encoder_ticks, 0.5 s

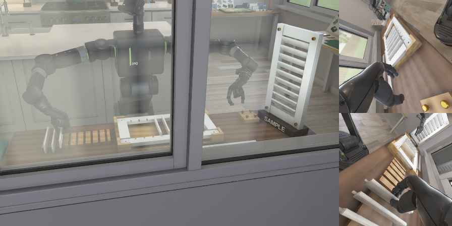R joints 64 77 -68 72 125 -74 -105, 443 -482 846, 21 -1 -98, 6 100 0, 5, tips 15 35 124, 24 55 126, 7 56 125, -10 40 61, -21 40 56. L joints 67 84 -67 87 126 -61 -101, 462 457 907, 42 5 -91, -12 99 0, 53, tips 15 -13 124, 24 -81 126, 6 -81 125, -10 -40 66, -22 -39 59. Torso joints 255. Base. Camera 1936 -357 1653, -86 25 -45, 27 96 1
2771,2919,1277,2870,3470,1201,854,5,15,35,124,24,55,126,7,56,125,-10,40,61,-21,40,56,2808,3007,1281,3042,3478,1357,904,53,15,-13,124,24,-81,126,6,-81,125,-10,-40,66,-22,-39,59,255,0,0,2048

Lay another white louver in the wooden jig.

2798,2926,1312,3036,3431,1237,1030,0,17,53,118,21,44,122,6,48,121,-10,41,57,-21,41,52,2808,3007,1281,3042,3478,1357,904,54,15,-13,124,24,-80,125,6,-81,126,-10,-39,66,-21,-39,59,255,0,0,2048
